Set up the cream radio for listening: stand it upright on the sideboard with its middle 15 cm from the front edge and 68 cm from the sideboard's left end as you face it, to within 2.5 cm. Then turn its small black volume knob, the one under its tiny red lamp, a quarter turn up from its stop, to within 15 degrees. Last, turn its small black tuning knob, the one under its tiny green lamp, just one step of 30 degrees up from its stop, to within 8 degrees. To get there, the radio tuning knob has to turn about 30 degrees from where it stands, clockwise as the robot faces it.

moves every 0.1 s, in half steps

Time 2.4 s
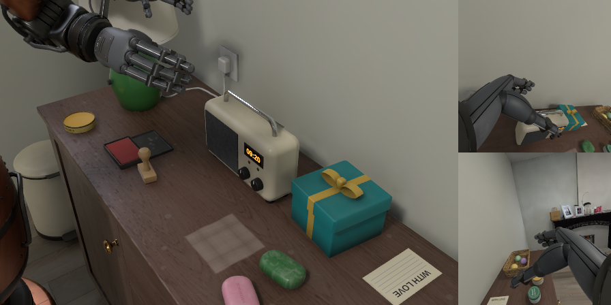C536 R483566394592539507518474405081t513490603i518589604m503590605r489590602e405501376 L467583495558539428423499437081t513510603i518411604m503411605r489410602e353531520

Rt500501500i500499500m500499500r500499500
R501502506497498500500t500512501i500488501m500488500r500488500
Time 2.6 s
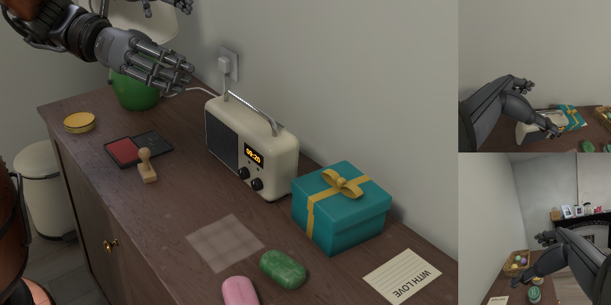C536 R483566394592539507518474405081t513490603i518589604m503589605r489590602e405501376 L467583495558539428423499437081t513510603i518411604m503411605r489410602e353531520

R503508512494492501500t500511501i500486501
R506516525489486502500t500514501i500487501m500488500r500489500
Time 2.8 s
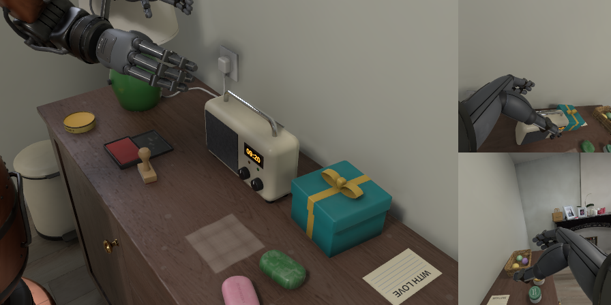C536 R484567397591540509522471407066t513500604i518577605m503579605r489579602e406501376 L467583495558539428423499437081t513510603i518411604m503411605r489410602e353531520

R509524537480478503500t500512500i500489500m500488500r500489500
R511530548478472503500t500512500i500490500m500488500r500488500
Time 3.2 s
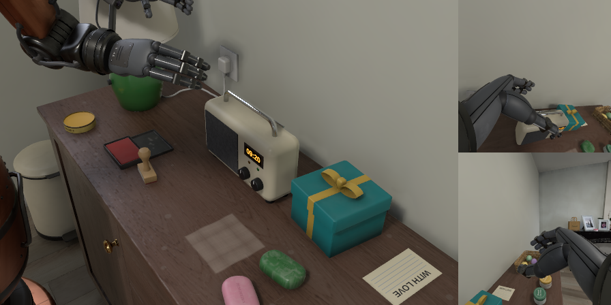C536 R486573406588544518538459417045t513511605i518568605m503569605r490568602e413503382 L467583495558539428423499437081t513510603i518411604m503411605r489410602e353531520

R513532550476470502500t500503500i500497500m500498500r500497500 L498498499
R513532550476470502500t501515498i500489499m500493499
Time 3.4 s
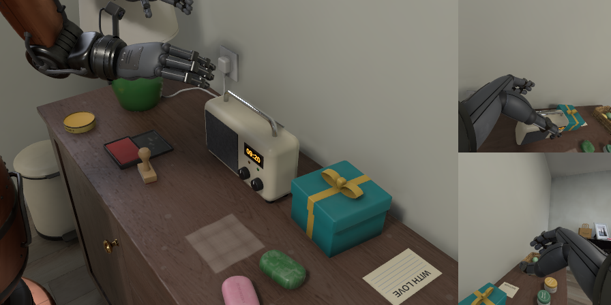C536 R488578413584548525549450429037t513516604i518565605m503567605r490566602e416505385 L467583495558539428423499437081t513510603i518411604m503411605r489410602e353531520

R511530551476472505500t500497500i500500501m500497500
R511530551476472505500i500502500
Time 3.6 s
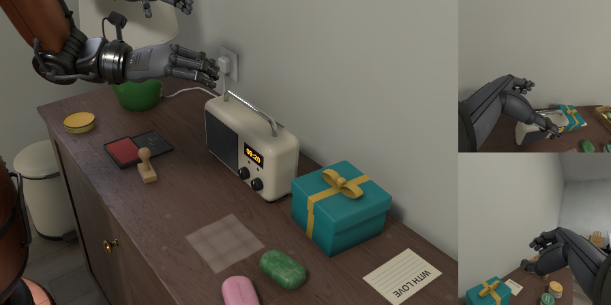C536 R489581419580552529557445439032t513519604i518562605m503565605r490566602e419507387 L467583495558539428423499437081t513510603i518411604m503411605r489410602e353531520

R511530551476470505500t499493501
R514532551476470505500
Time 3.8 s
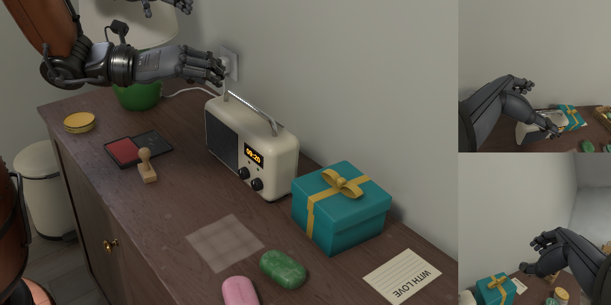C536 R491585425576556533565441452038t513514604i518565605m503565605r490566602e421509389 L467583495558539428423499437081t513510603i518411604m503411605r489410602e353531520

R514530551476472502500
R513530552476472502500
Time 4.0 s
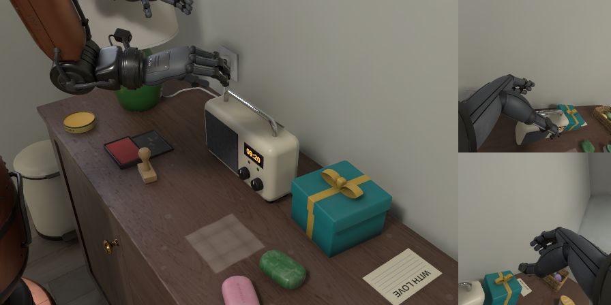C536 R492588431572560535570438464039t513513605i518565605m503565605r490566602e423511392 L467583495558539428423499437081t513510603i518411604m503411605r489410602e353531520

R511530551476470505500
R511532551476470505500
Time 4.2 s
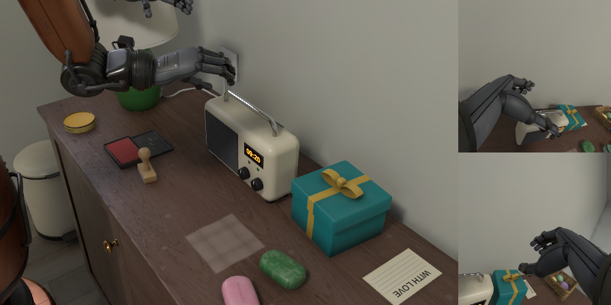C536 R493591435568564537573437475039t513513605i518565605m503565605r490566602e425512394 L467583495558539428423499437081t513510603i518411604m503411605r489410602e353531520

R513530552476472505500
R513530552476472505500
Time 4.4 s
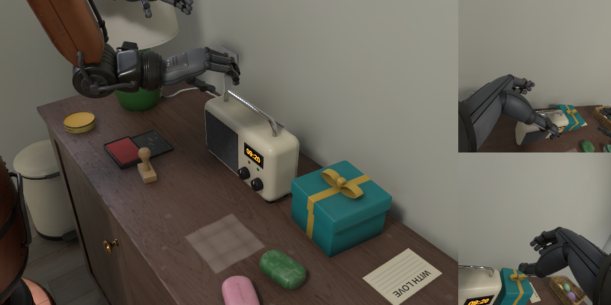C536 R495596443561569538577436492039t513513605i518565605m503565605r490566602e427514396 L467583495558539428423499437081t513510603i518411604m503411605r489410602e353531520

R513530552475470503500
R514530551476470502500
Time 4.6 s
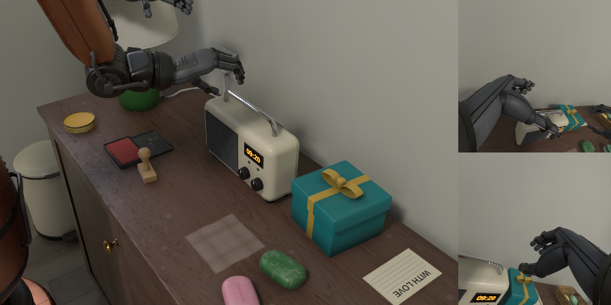C536 R496600449556574538577437507039t513513605i518565605m503565605r490566602e428516398 L467583495558539428423499437081t513510603i518411604m503411605r489410602e353531520

R513530552478472503500
R513532552476472505500
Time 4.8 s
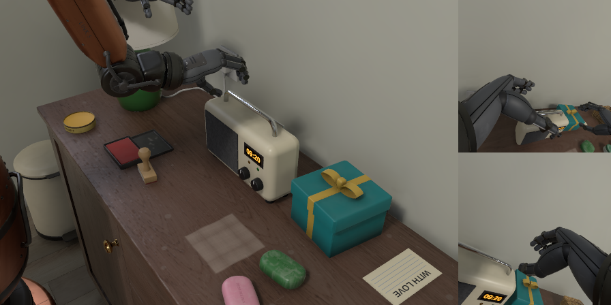C536 R498603454551578537577439521039t513513605i518565605m503565605r490566602e430518400 L467583495558539428423499437081t513510603i518411604m503411605r489410602e353531520

R513534555476472505500
R518542556476472505500
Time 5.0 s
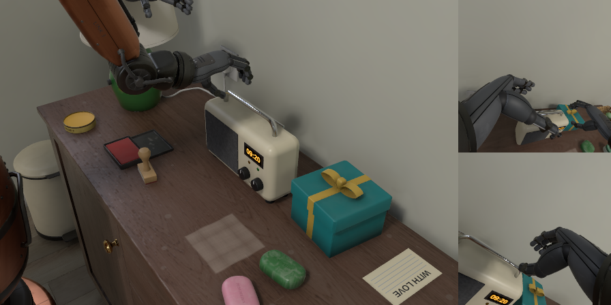C536 R499606459547581535575442532039t513513605i518565605m503565605r490566602e431520403 L467583495558539428423499437081t513510603i518411604m503411605r489410602e353531520

R522552560478472503500
R523550550482476504500
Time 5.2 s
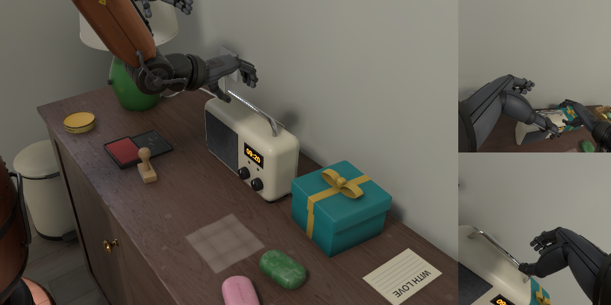C536 R501612465543585532572447544039t513513605i518565605m503565605r490566602e434525407 L467583495558539428423499437081t513510603i518411604m503411605r489410602e353531520

R516540535488484503500
R508522519494492501500
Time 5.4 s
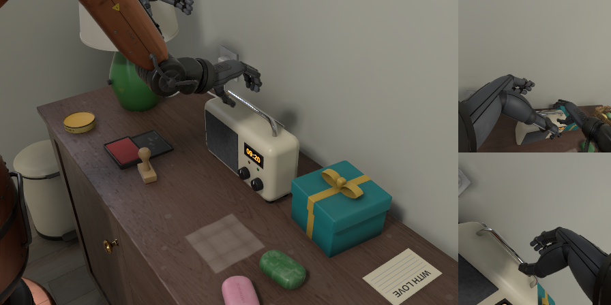C536 R504618470539587530569451553039t513513605i518565605m503565605r490566602e436529409 L467583495558539428423499437081t513510603i518411604m503411605r489410602e353531520

R502506507
hold
hold
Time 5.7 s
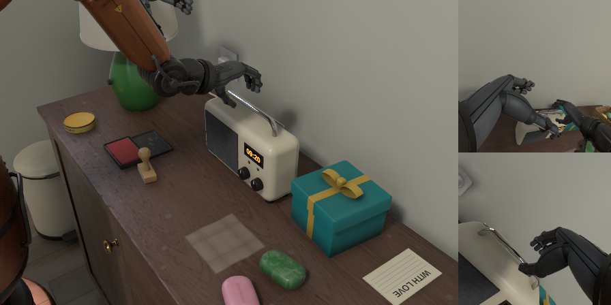C536 R504618471539587530569451553039t513513605i518565605m503565605r490566602e437530410 L467583495558539428423499437081t513510603i518411604m503411605r489410602e353531520

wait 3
R498498499
hold
hold
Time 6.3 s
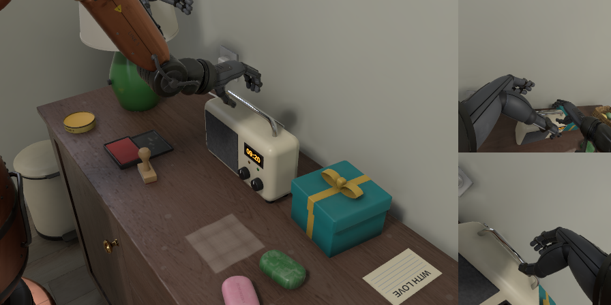C536 R504618470539587530569451553039t513513605i518565605m503565605r490566602e437530409 L467583495558539428422499437081t513510603i518411604m503411605r489410602e353531520

R502500501t500502500i500499500m500499500r500499500
R508508506t500504499i500498500r500495500
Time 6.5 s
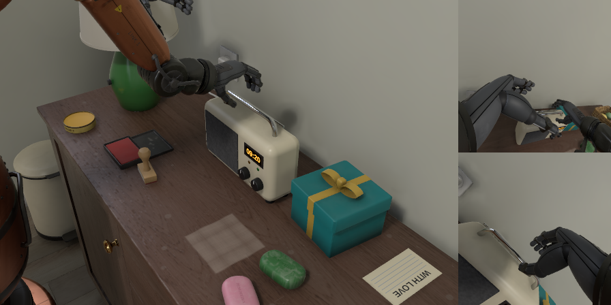C536 R504618471539587530569451553038t513514605i518565605m503565605r490565602e437530410 L467583495558539428422499437081t513510603i518411604m503411605r489410602e353531520

R514520511t501514497i500493499m500497499
R519530515t500504500i500499500m500499500r500497500
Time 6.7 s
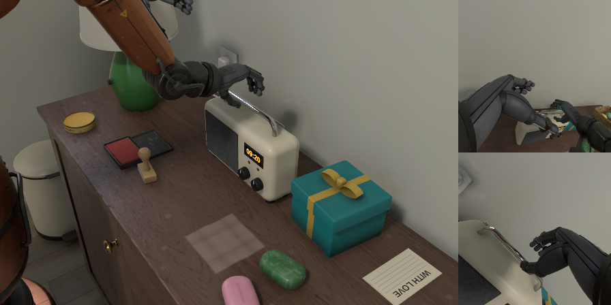C536 R506621472539587530569451553029t513521603i518561605m503563604r490561602e438532411 L467583495558539428423499437081t513510603i518411604m503411605r489410602e353531520

R521536516t501513498i500493499m500496500
R518532513t499496502i500500501m500498501
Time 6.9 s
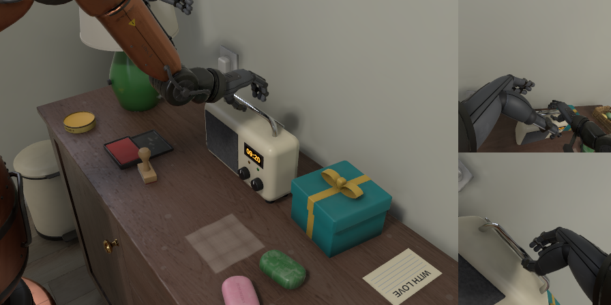C536 R508624473539587530569451553027t513523604i518561605m503563605r490561602e440536413 L467583495558539428423499437081t513510603i518411604m503411605r489410602e353531520

R513526510t500504499i500496500m500498500
R506514505t499493501i500502500
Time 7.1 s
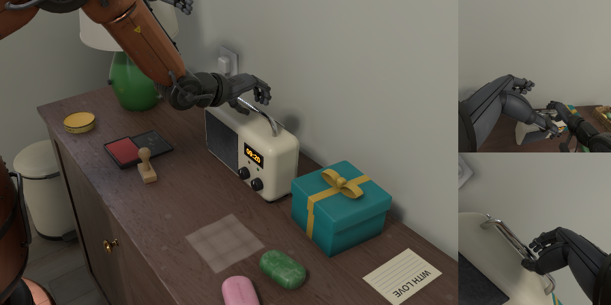C536 R509627475539587531569451553025t513523604i518559605m503561605r490561602e441540414 L467583495558539428423499437081t513510603i518411604m503411605r489410602e353531520

R502504501i500501500
hold
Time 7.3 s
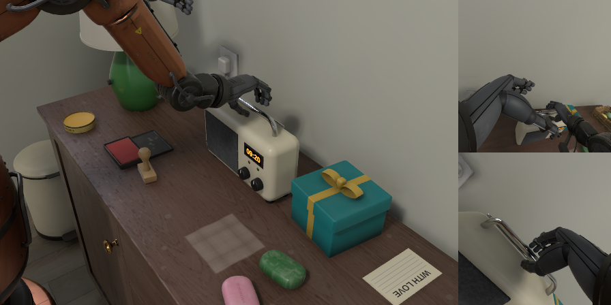C536 R510628475539587531569451553029t512519604i518560605m503561605r490561602e441540414 L467583495558539428423499437081t513510603i518411604m503411605r489410602e353531520

hold
Rt500505500i500496500m500496500r500495500
hold
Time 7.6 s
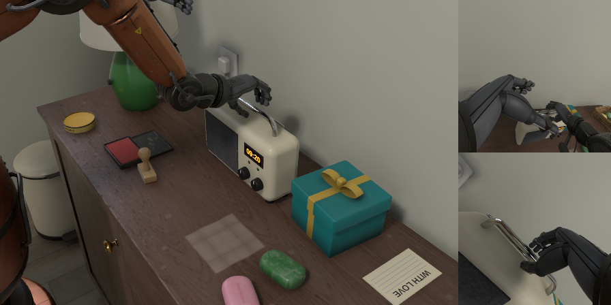C536 R510628475539587530569451553029t512519604i518560605m503560605r490560602e441540414 L467583495558539428423499437081t513510603i518411604m503411605r489410602e353531520

Ri500496500r500494500
Rt500504500i500496500m500496500r500494500
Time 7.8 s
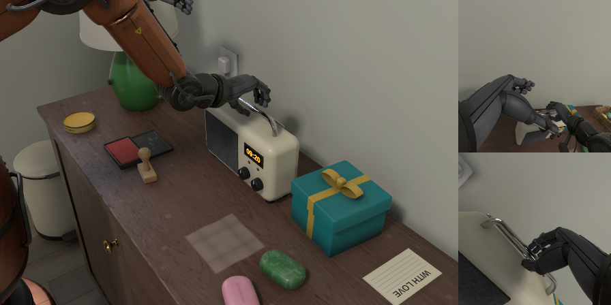C536 R510628475539587530569451553022t512523604i518557605m503557605r490556602e441540414 L467583495558539428423499437081t513510603i518411604m503411605r489410602e353531520

Rt500504500i500496500m500496500r500494500
Ri500496500m500496500r500494500
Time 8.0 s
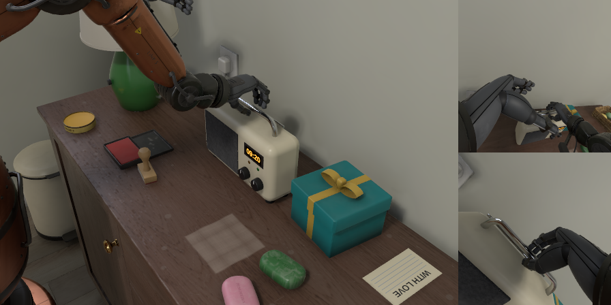C536 R510628475539587530569451553017t512525604i518554605m503555605r490553602e441540414 L467583495558539428423499437081t513510603i518411604m503411605r489410602e353531520

Rt500504500i500496500m500496500r500494500
Rt500504500i500495500m500496500r500494500
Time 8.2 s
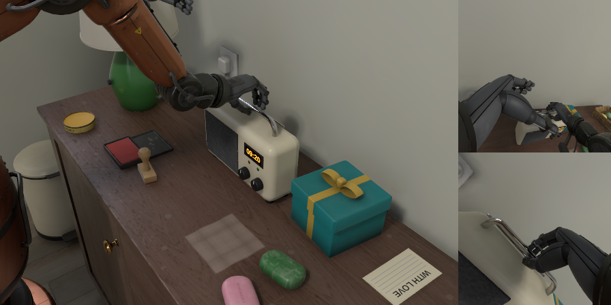C536 R510628475539587530569451553014t512526604i518552605m503552605r490549603e441540414 L467583495558539428423499437081t513510603i518411604m503411605r489410602e353531520

Rt500499500i500495500m500496500r500494500
Rt500499500i500495500m500496500r500495500
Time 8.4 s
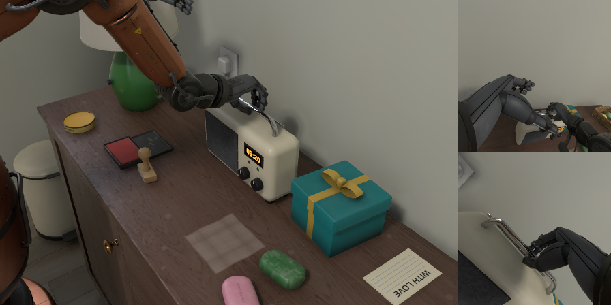C536 R510628475539587530569451553010t512527605i518549605m503550605r490546603e441540414 L467583495558539428423499437081t513510603i518411604m503411605r489410602e353531520

Ri500495500m500496501
Ri500495500m500496500
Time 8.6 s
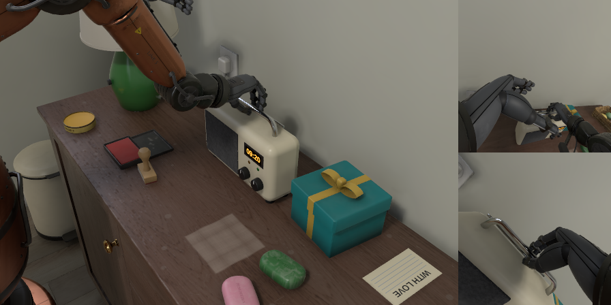C536 R510628475539587530569451553009t512526605i518546605m503548605r489543603e441540414 L467583495558539428423499437081t513510603i518411604m503411605r489410602e353531520

Ri500495500m500495500
Rt501507498i500497499m500498499
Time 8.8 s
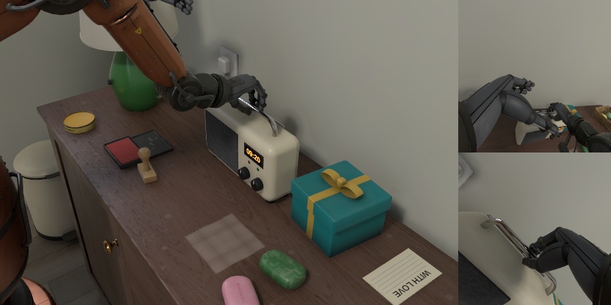C536 R510628475539587530569451553007t512526605i518544606m503546605r490543603e441540414 L467583495558539428423499437081t513510603i518411604m503411605r489410602e353531520

Rt502520494i499491496m500496498
Rt504529487i498484491m500493496r500497499
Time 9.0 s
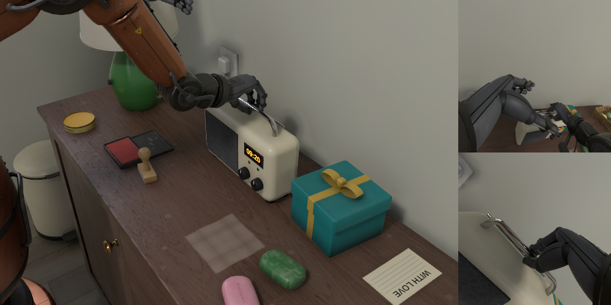C536 R510628475539587531569451553004t513527604i518543606m503544605r490543603e441540414 L467583495558539428423499437081t513510603i518411604m503411605r489410602e353531520

Rt504532485i498482490m500493496
Ri498482490m501494497r500496500
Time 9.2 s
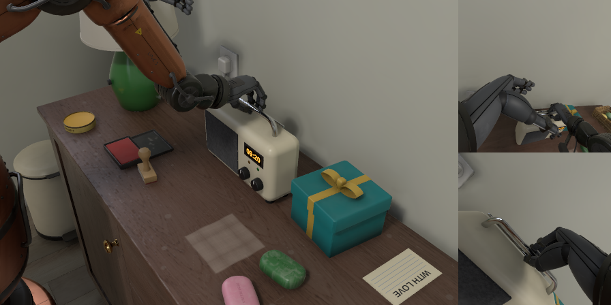C536 R510628475539587530569451553000t513531603i518541605m503540603r489541602e442541414 L467583495558539428423499437081t513510603i518411604m503411605r489410602e353531520

Rr501495498
Rr501494497
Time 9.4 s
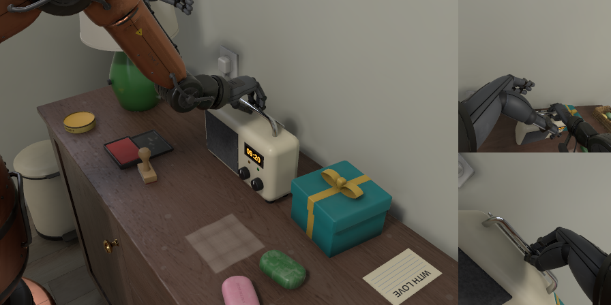C536 R510628475539587530569451553000t513532603i518541605m504540603r489540603e442541414 L467583495558539428422499437081t513510603i518411604m503411605r489410602e353531520

Rt503528486r502494497
hold
hold
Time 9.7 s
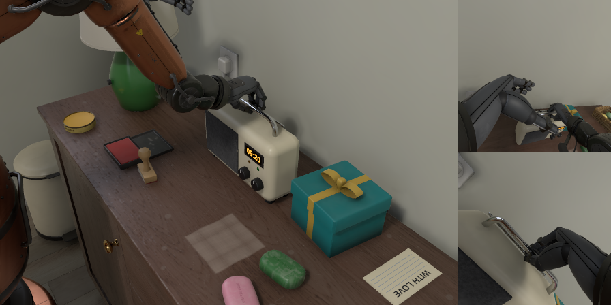C536 R510628475539587531569451553000t513532604i518541605m505540603r490540602e442541414 L467583495558539428423499437081t513510603i518411604m503411605r489410602e353531520

R498492499
R497488500
hold
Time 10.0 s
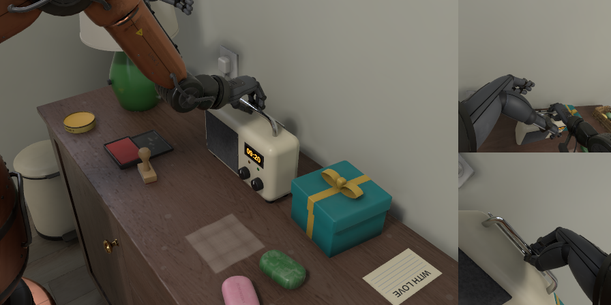C536 R510628475539587531569451553000t513532604i518541605m505540603r490540603e442541414 L467583495558539428423499437081t513510603i518411604m503411605r489410602e353531520

hold
hold
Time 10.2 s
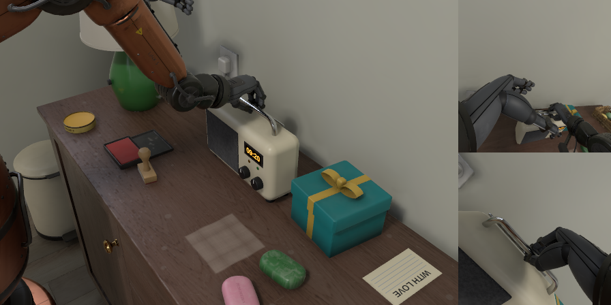C536 R510628475539587531569451553000t513532604i518541605m505540603r490539602e441540414 L467583495558539428423498437081t513510603i518411604m503411605r489410602e353531520

R498486499 L498494499
R498474499e497476500 L498480499e500482500
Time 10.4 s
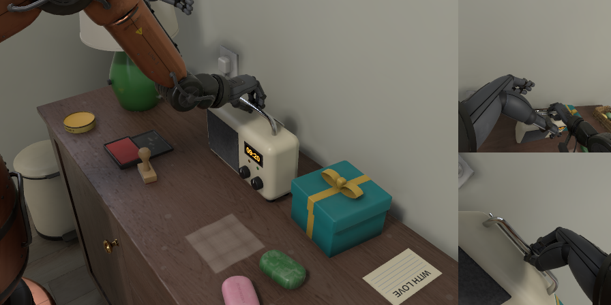C536 R510628475539587531569451553000t513532604i518541605m505540603r490539602e441540414 L467582495558539428422498437081t513510603i518411604m503411605r489410602e353531520

R498456499e497460500 L497464500e500464500
R497442498e497450498 L496452499e498456499
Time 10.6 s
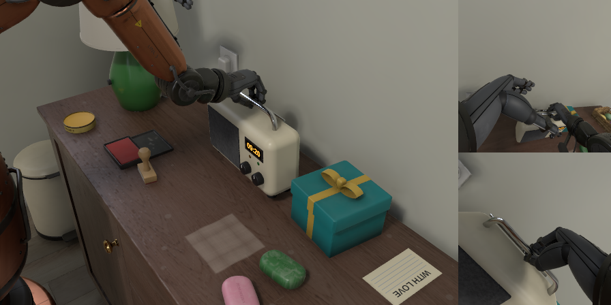C536 R510624475539587531569450553000t513532604i518542605m505540603r490539602e441536414 L467578495558539428423498437081t513510603i518411604m503411605r489410602e353527520

R495436496e494444495 L497450498e496458499
R497444498e495448496 L497454498e497460500
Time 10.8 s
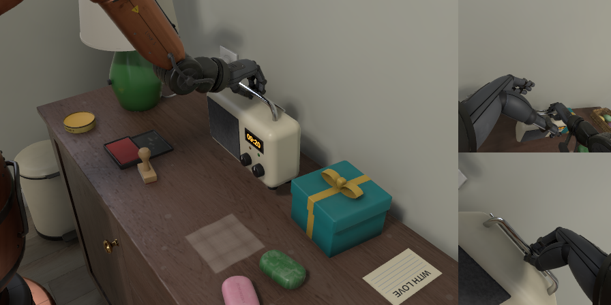C536 R510619475539587531569451553000t513532604i518541605m505540603r490539602e441531414 L467574495558539428422499437081t513510603i518411604m503411605r489410602e352522520

R497454498e498456499 L497462500e502462501
R497470498e502468501 L497476500e504468501
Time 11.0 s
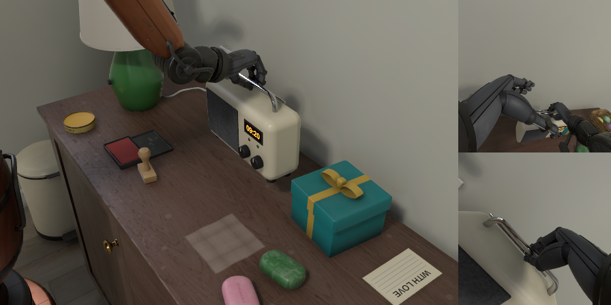C536 R510613475539587531569451553000t513532604i518541605m505540603r490539602e441526414 L467569495558539428423498437081t513510603i518411604m503411605r489410602e352518520

L498490499
hold
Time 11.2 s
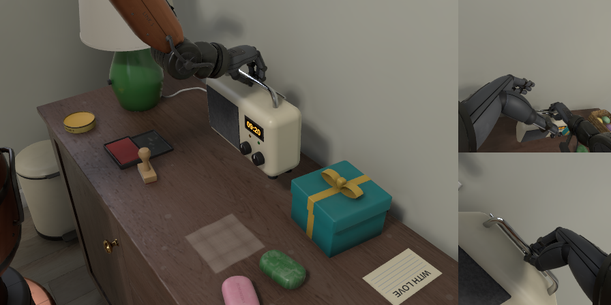C536 R510612475539587531569450553000t513532604i518541605m505540603r490539602e441525414 L467568495558539428423499437081t513510603i518411604m503411605r489410602e353515520

hold
hold
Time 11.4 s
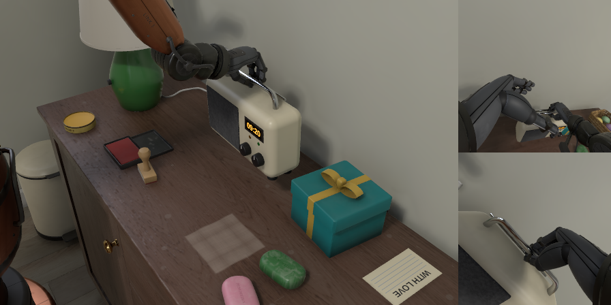C536 R510612475539587531569451553000t513532604i518541605m505540603r490539602e441525414 L467568495558539428422498437081t513510603i518411604m503411605r489410602e353516520

R496490499
R492492497
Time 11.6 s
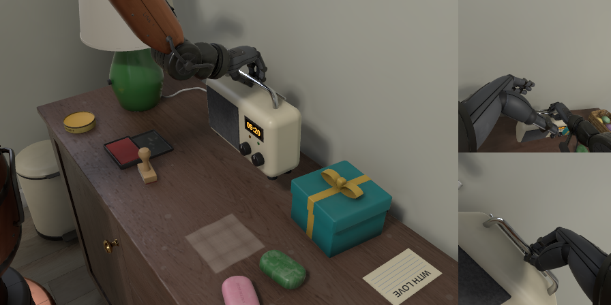C536 R510612475539587531569451553000t513532604i518541605m505540603r490539602e441525414 L467568495558539428422498437081t513510603i518411604m503411605r489410602e353516520

R487492490
R476492482497500500500
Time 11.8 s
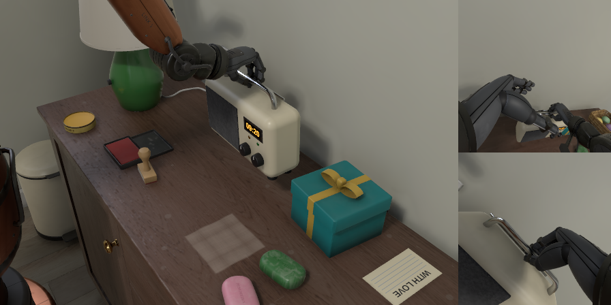C536 R509612474539587531569451553000t513532604i518541605m505540603r490539602e441524414 L467568495558539428423498437081t513510603i518411604m503411605r489410602e353516520

R459494469
R443496452498500503500
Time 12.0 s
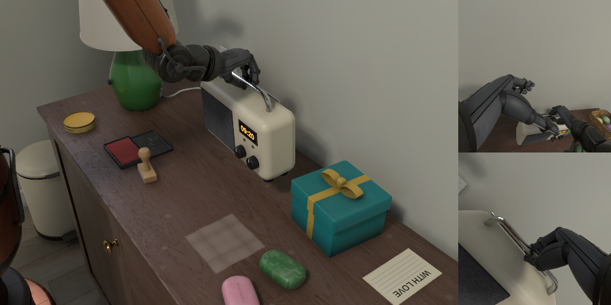C536 R505613471539587530569451553000t513531604i518541605m505540603r490539602e440522413 L467568495558539428422498437081t513510603i518411604m503411605r489410602e353516520

R434500435
R434502422498500503500
